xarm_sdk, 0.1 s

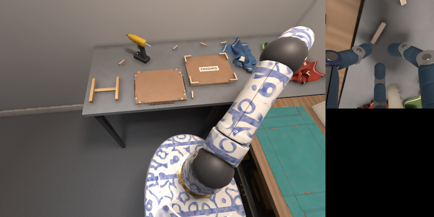R 459 -431 73, -1 0 -100, 99 -16 -1, 28, tips 0 -22 147, 19 11 146, -19 11 146. Base. Head -6 60. Camera 6 144 702, 49 -5 -87, -10 -100 0
arm.set_servo_cartesian([458.5, -431.0, 72.8, -179.4, -0.1, 80.7])
arm.set_gripper_position(165)
arm.move_thumb(0.0, -21.8, 147.0)
arm.move_index(19.1, 10.6, 146.4)
arm.move_middle(-18.6, 11.0, 146.4)
base.move(0.0, 0.0, 0.0)
head.move(-5.7, 60.3)

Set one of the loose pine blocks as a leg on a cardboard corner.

arm.set_servo_cartesian([456.2, -424.8, 51.5, -179.4, -0.1, 80.7])
arm.set_gripper_position(167)
arm.move_index(19.4, 10.7, 146.5)
arm.move_middle(-18.9, 11.3, 146.5)
